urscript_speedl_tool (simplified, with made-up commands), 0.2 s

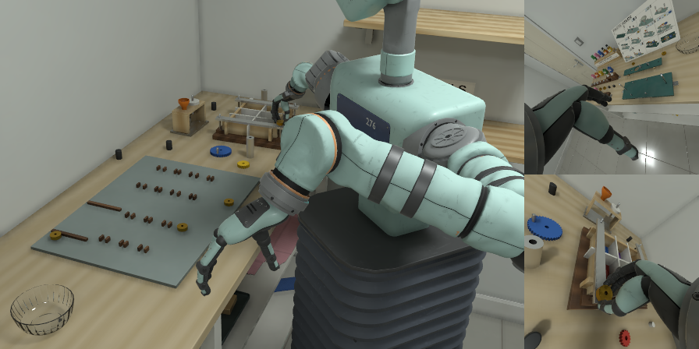R 76 737 1735, 1 100 -6, -62 6 78, 22, tips 11 21 105, 21 56 106, 5 54 105. L -21 466 584, 0 100 0, 91 0 42, 81, tips 13 10 103, 18 -89 104, 3 -90 105. Base. Camera 828, 1 48 88, 100 -2 0

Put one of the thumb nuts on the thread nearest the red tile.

right: speedl(in_tool([-0.001, -0.001, -0.001, -0.01, 0.02, 1.72]), a=5)
right: rq_move(239)
right: set_thumb([0.006, 0.048, -0.010])
right: set_index([-0.005, -0.018, 0.000])
right: set_middle([0.000, -0.017, -0.008])
left: speedl(in_tool([-0.002, 0.001, 0.000, 0.00, 0.00, 0.00]), a=5)
left: rq_move(0)
left: set_thumb([0.000, 0.000, 0.000])
left: set_index([0.000, 0.000, 0.000])
left: set_middle([0.000, 0.000, 0.000])
set_base([0.000, 0.000, 0.00])
